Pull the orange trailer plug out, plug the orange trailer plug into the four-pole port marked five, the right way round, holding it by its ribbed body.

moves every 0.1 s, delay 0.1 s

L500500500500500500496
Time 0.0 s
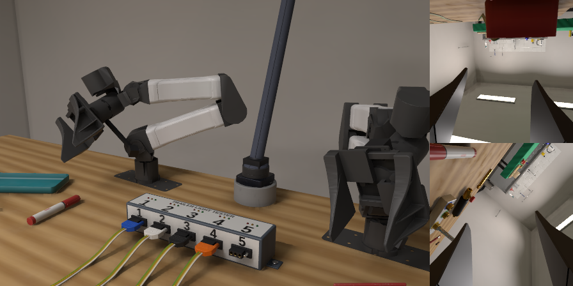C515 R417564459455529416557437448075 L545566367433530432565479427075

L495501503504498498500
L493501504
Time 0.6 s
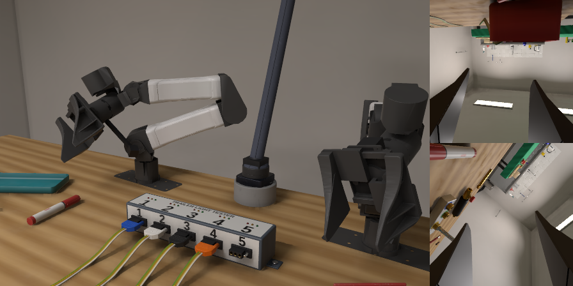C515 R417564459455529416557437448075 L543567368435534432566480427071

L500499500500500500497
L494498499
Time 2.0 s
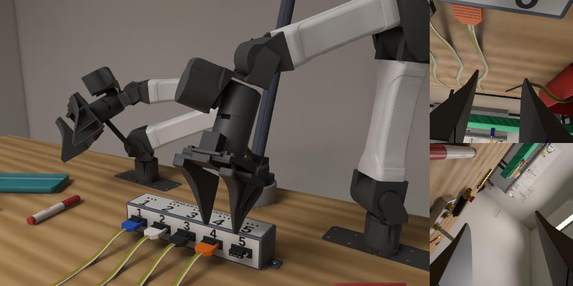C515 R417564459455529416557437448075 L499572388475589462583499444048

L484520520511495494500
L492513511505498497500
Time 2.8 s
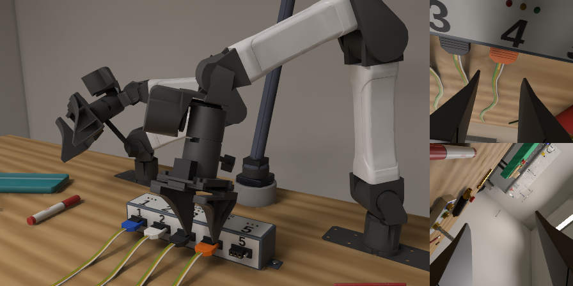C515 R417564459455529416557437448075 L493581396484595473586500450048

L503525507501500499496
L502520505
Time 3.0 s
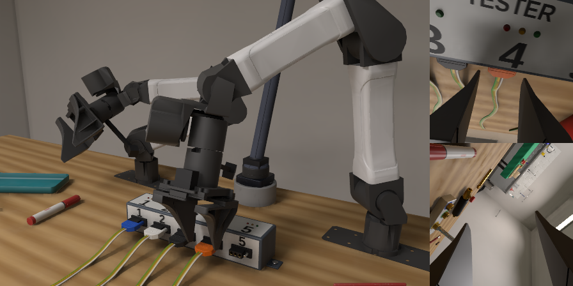C515 R417564459455529416557437448075 L494585397484595474586500449047

L502514504
L501507502
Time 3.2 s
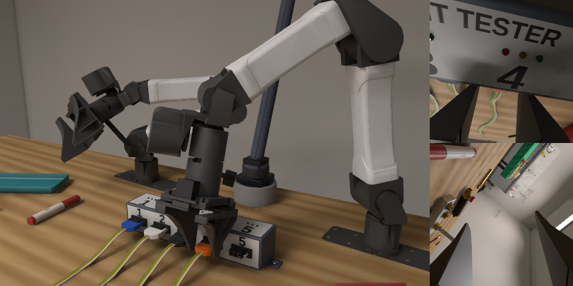C515 R417564459455529416557437448075 L494589398484595474586500450044

hold
hold
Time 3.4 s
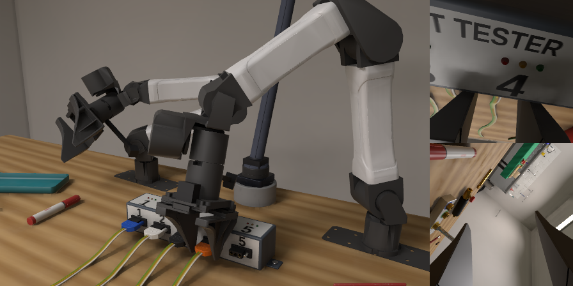C515 R417564459455529416557437448075 L494589398484595474586501450044

L501503501500500499460
L501503501500500499460
L501502500500500499460
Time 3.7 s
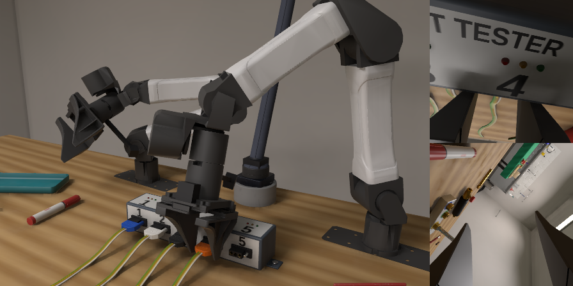C515 R417564459455529416557437448075 L494590398484595474586500450040

hold
hold
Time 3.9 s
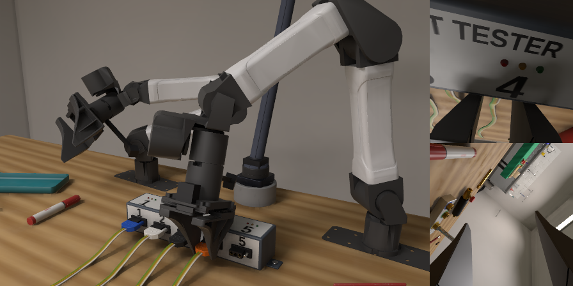C515 R417564459455529416557437448075 L494590397485595474587500450031

hold
L484494483493497507500
L467485466486495514500
L452474452478496521500
L439464438472496526500
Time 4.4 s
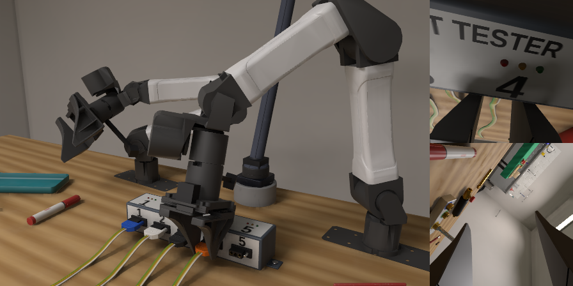C515 R417564459455529416557437448075 L494589397484595473586500448031

L436462430472484531500
L436461427473474534500
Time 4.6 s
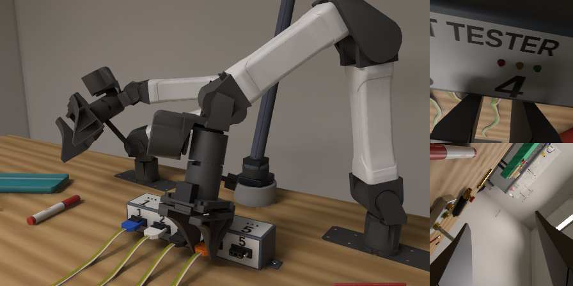C515 R417564459455529416557437448075 L494589397484595472586500448031

L437462432473483531500
L437464438472497527500
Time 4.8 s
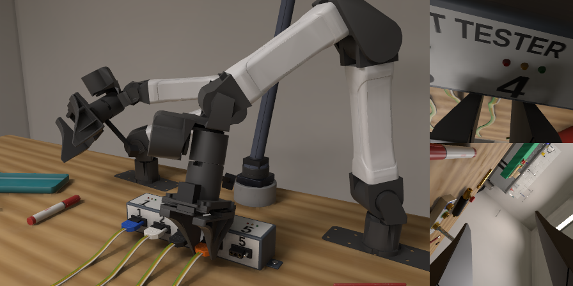C515 R417564459455529416557437448075 L494589396485595472588500453031

L437463434472489529500
L438462429473475533500
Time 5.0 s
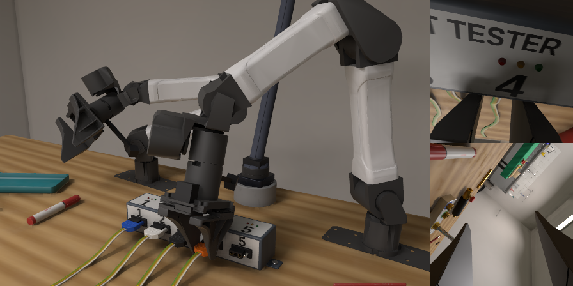C515 R417564459455529416557437448075 L493590397483595473585500447031

L439464434473484530500
L440465440472498526500
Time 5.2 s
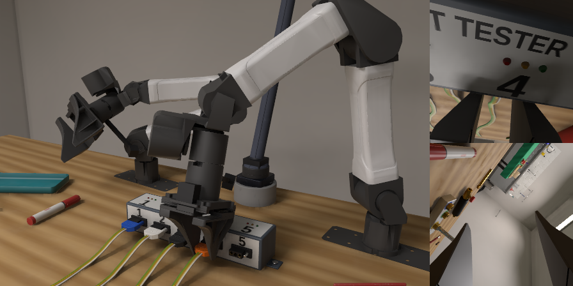C515 R417564459455529416557437448075 L494589396484595472588500453031

L440465437473489528500
L441465433475475531500
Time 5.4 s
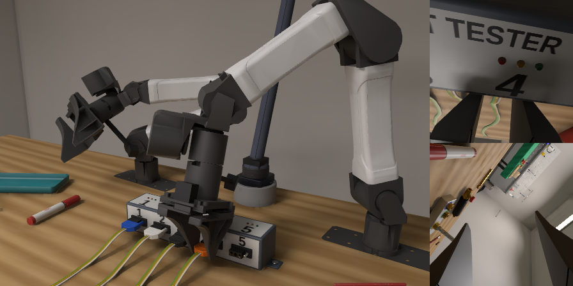C515 R417564459455529416557437448075 L493589396483594472585500447031

L443468440476485528500
L445470448476500523500
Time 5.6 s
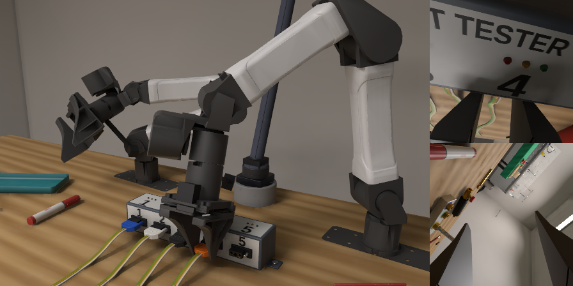C515 R417564459455529416557437448075 L494589396484595471589500454031

L447472447477493523500
L449473444479480526500
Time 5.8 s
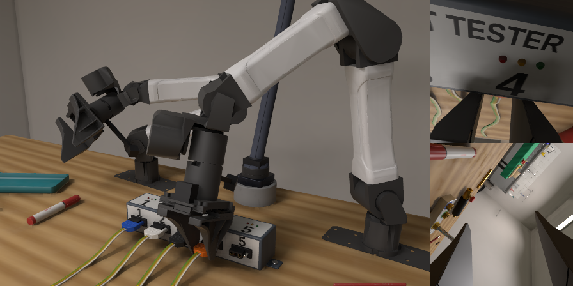C515 R417564459455529416557437448075 L493589396483595472585500447031

L449473444479477527500
hold
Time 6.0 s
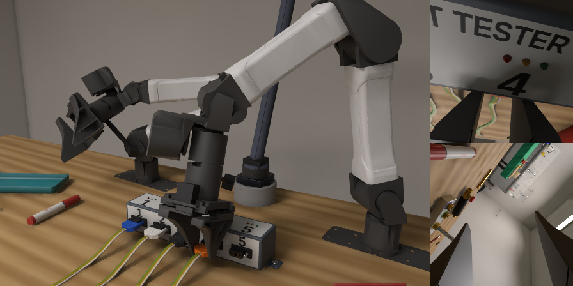C515 R417564459455529416557437448075 L494589396485595472589500454031

L448473445
hold
L449474447478489524500
L454478455480499519500
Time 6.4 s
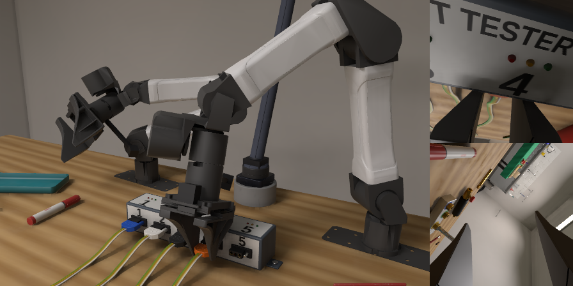C515 R417564459455529416557437448075 L494589396485595471589501455031

L458482462482507515500
L459482459483496517500
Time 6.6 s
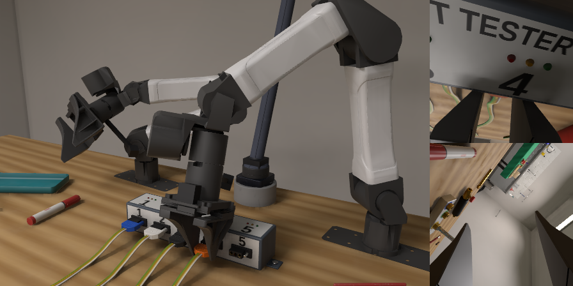C515 R417564459455529416557437448075 L493590396485595472588500453031

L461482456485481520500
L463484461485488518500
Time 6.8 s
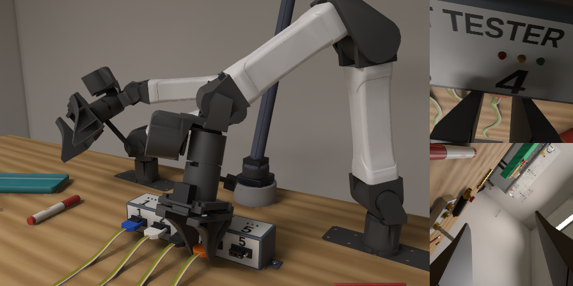C515 R417564459455529416557437448075 L493590396484595473585500448031

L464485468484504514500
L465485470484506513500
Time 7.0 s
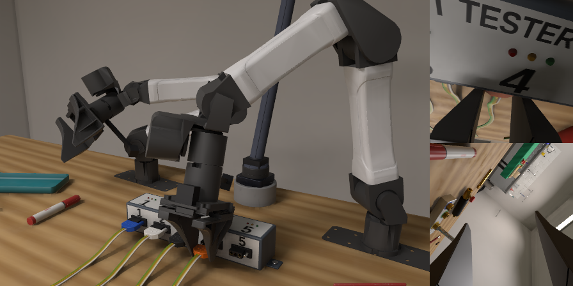C515 R417564459455529416557437448075 L493590395484595472587501451031

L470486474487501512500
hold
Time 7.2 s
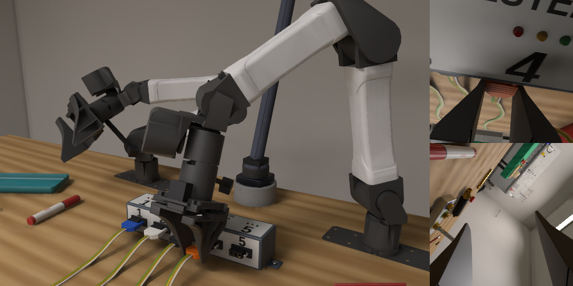C515 R417564459455529416557437448075 L489588392478592468585502447032

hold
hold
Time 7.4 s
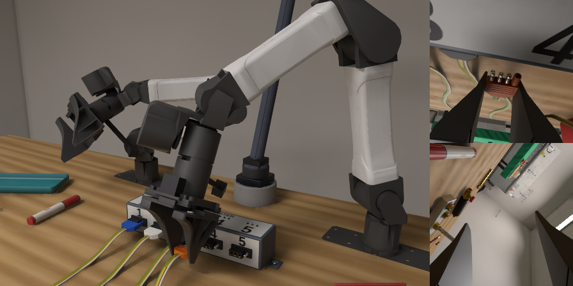C515 R417564459455529416557437448075 L486587390474589464585503447032

L504498490500498500500
L511500488503498498500
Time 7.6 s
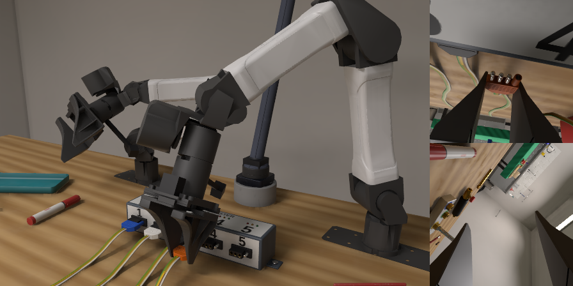C515 R417564459455529416557437448075 L486587389474589463585503447031

L522503486505498496500
L529505488507498494500
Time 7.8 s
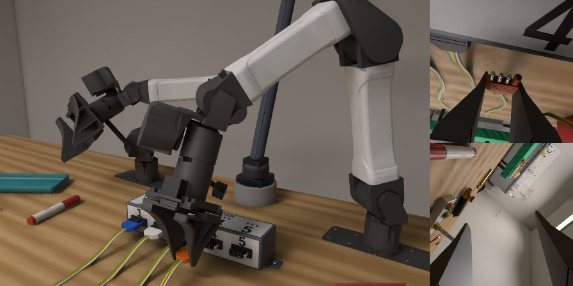C515 R417564459455529416557437448075 L487587387475590464586503449031

L532505491507498493500
L529504496507499494500
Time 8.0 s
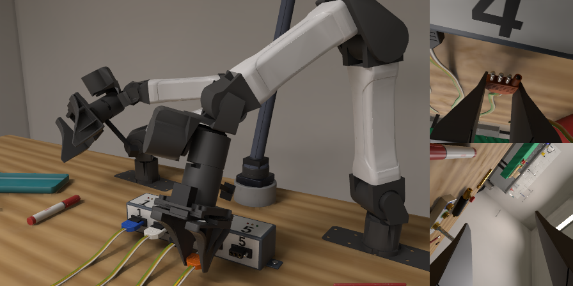C515 R417564459455529416557437448075 L493588385479593468586502450031

L523502503
L517501508502500499500
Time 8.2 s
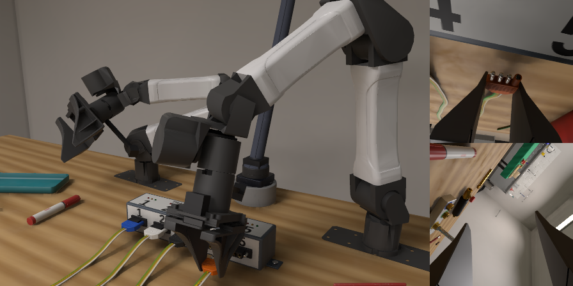C515 R417564459455529416557437448075 L499589384484595472587501451031

L511500507
L506500506
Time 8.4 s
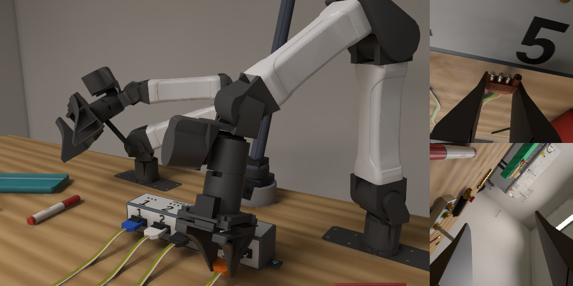C515 R417564459455529416557437448075 L502589385485595474587500451031

hold
hold
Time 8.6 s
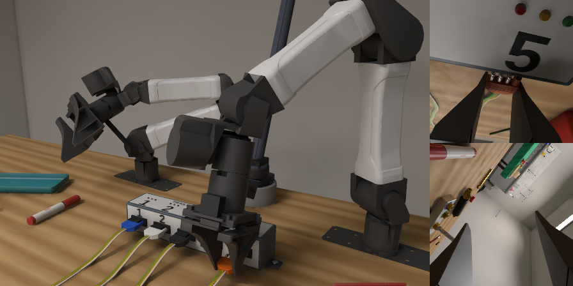C515 R417564459455529416557437448075 L503589386485595474587500451031

hold
L501499502496499503500
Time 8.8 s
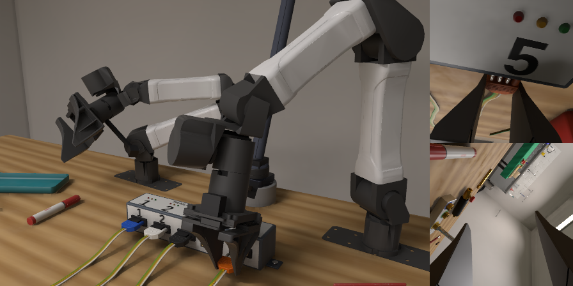C515 R417564459455529416557437448075 L503589386485595474587500451031

L501499502492499505500
L501498502490500506500
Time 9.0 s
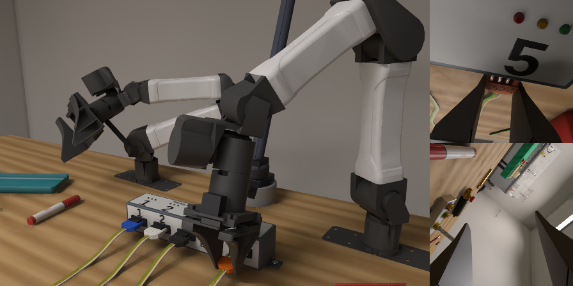C515 R417564459455529416557437448075 L503589386484595472587501451031

L500498501492500505500
L501499502495499503500
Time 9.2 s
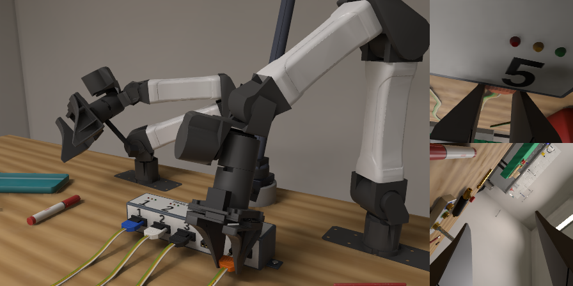C515 R417564459455529416557437448075 L504589387479591465587501451031

L502500502
L501500502499500501500
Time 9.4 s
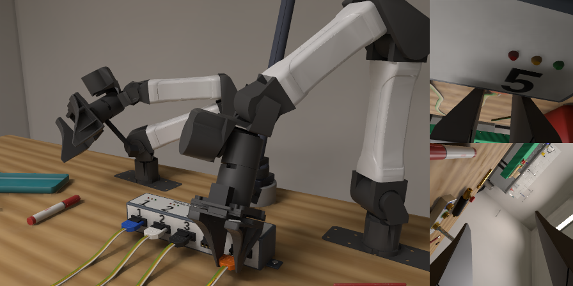C515 R417564459455529416557437448075 L504589387478590462587501451031

hold
L500499500
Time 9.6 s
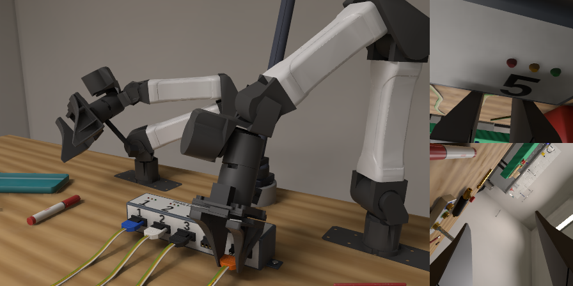C515 R417564459455529416557437448075 L504589388478590462587501451031

hold
hold
L501499502498500501500
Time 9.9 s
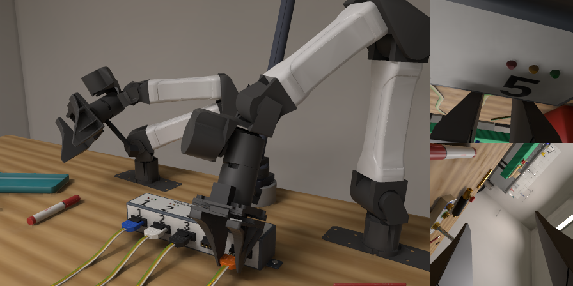C515 R417564459455529416557437448075 L504589388478590462587501451031

L503499503498500502500
L503499504
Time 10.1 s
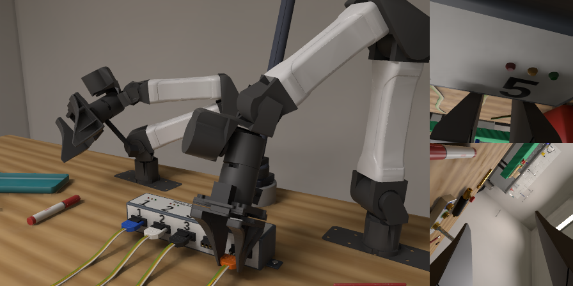C515 R417564459455529416557437448075 L504589388477589461587501451031

L504500505
L504500505500501499500
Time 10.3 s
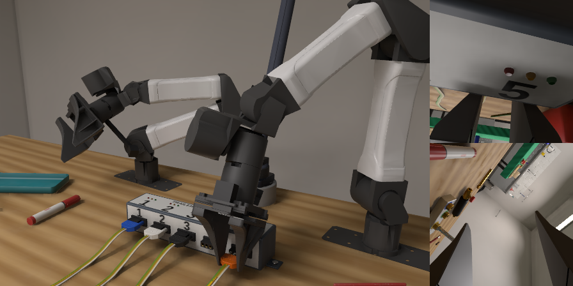C515 R417564459455529416557437448075 L504589388476588459588502452031

hold
hold
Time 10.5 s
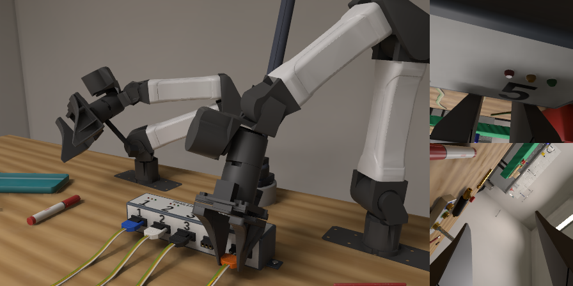C515 R417564459455529416557437448075 L504589388476588458588501452031

L542513536515505483500
L579523565528509468500
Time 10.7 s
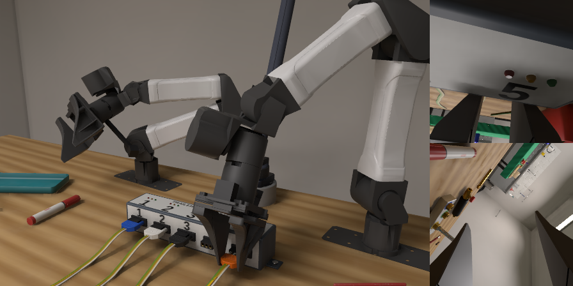C515 R417564459455529416557437448075 L504589388476588459588501452031

L612521587539511454500
L635516600547511445500
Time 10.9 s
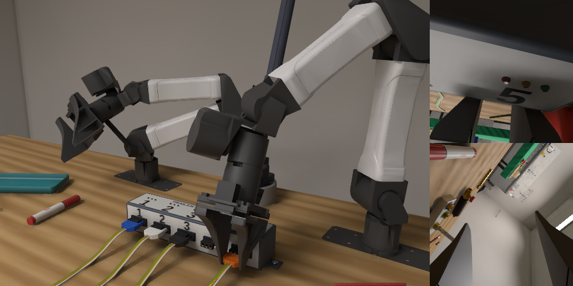C515 R417564459455529416557437448075 L506590390478590462588501452031

L639515600547507443500
L637513597546503444500
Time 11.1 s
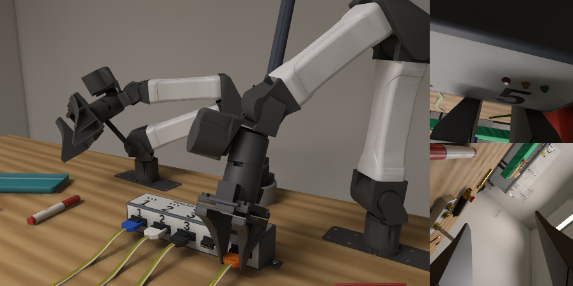C515 R417564459455529416557437448075 L507590391479590463587501452031

L638511600548512444500
L639510604551521443500
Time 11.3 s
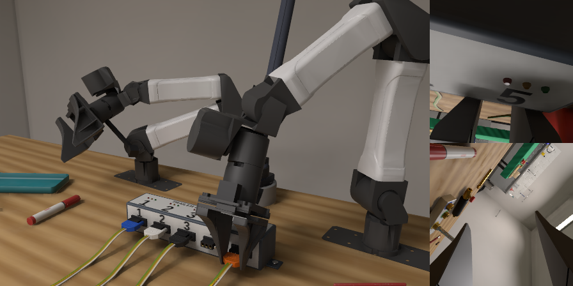C515 R417564459455529416557437448075 L507590391478590462588501452031

L640511601550512441500
L639512595546498442500
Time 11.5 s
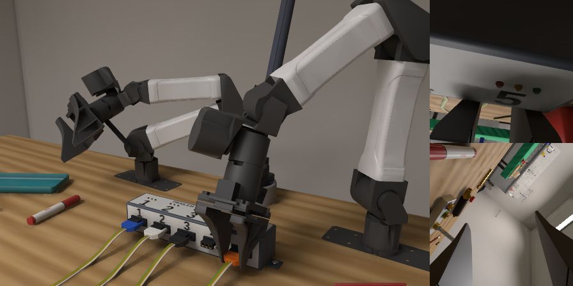C515 R417564459455529416557437448075 L507590392477590464585500447031

L636511596547507443500
L633510598549517444500
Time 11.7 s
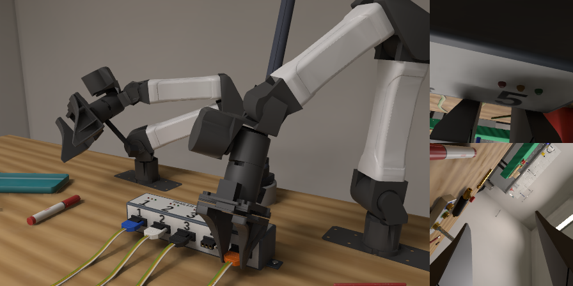C515 R417564459455529416557437448075 L507590392478590463586501449031

L633511595547509444500
L635512592545499444500
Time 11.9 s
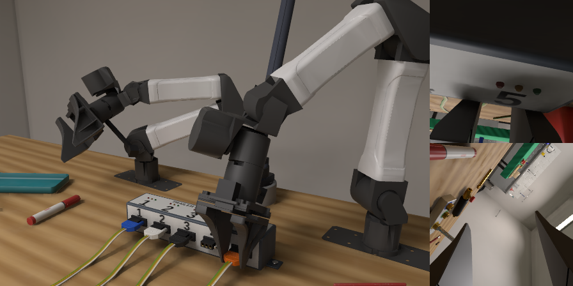C515 R417564459455529416557437448075 L507590392477590463585500447031

L636511596547504443500
L635511598549513443500
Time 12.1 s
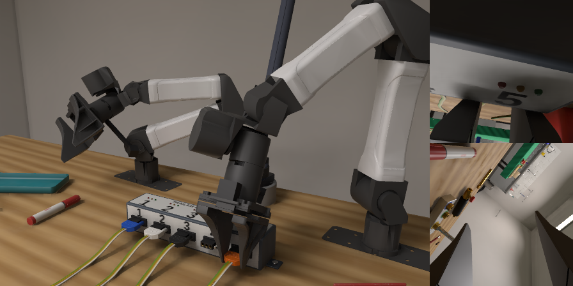C515 R417564459455529416557437448075 L507590392478590463587501450031

L627512592546512446500
L613514581540507453500
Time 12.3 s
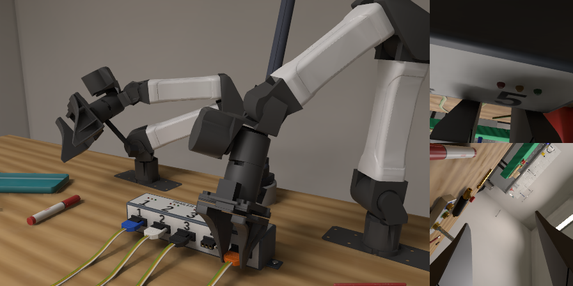C515 R417564459455529416557437448075 L507590392477590463586500448031

L578514557527505467500
L542511531514503483500
L511501506503500496500
